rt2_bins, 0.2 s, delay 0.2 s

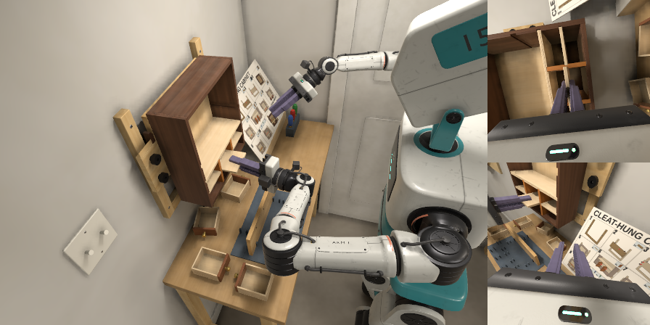R 567 -305 308, 66 54 -53, 63 -77 0, 24. L 623 -19 296, 98 -18 0, 0 0 -100, 7. Base. Camera 239 642 1040, 33 -63 -70, -93 -36 -11

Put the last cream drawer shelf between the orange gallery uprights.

0 128 128 128 128 128 128 207 141 128 128 128 128 128 255 128 128 128
